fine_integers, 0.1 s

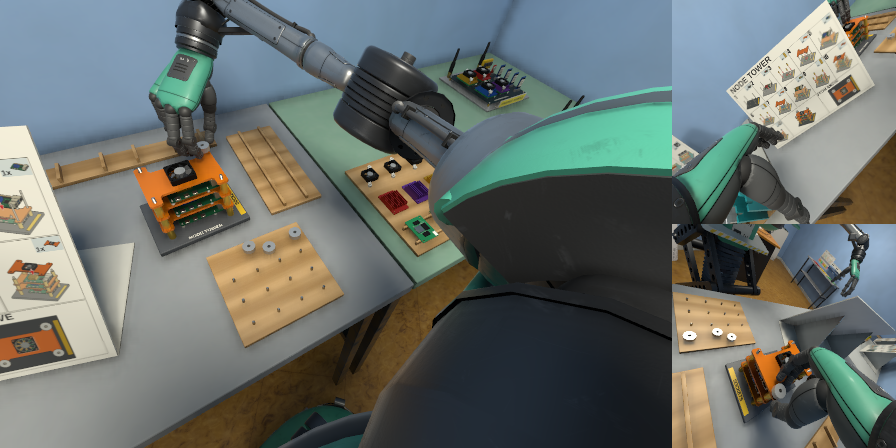R 567 -240 121, -1 3 -100, -43 90 4, 28, tips 15 25 125, 24 68 125, 7 68 125, -10 40 65, -21 39 59. L 384 372 213, 0 0 -100, -88 48 0, 96, tips 15 12 123, 21 -106 124, 4 -106 125, -13 -107 122, -28 -104 102. Base. Head -46 46. Camera 112 -57 482, 38 -50 -78, -71 -70 10
56674,-23988,12120,6885,-30591,-578,2772,1513,2512,12478,2354,6793,12528,659,6775,12527,-994,3992,6509,-2104,3928,5933,38350,37170,21307,16080,-26968,-52,9600,1513,1200,12309,2106,-10567,12423,401,-10621,12530,-1250,-10690,12154,-2810,-10440,10220,0,0,0,-7992,8039

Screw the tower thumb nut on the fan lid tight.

56627,-24171,12064,7818,-30329,-339,2737,1503,2558,12485,2350,6720,12526,661,6769,12530,-1000,4001,6509,-2144,3924,5899,38292,37156,21344,16076,-26966,-39,9600,1513,1200,12309,2106,-10567,12423,401,-10621,12530,-1250,-10690,12154,-2811,-10440,10220,-3,-2,-3,-7992,8038
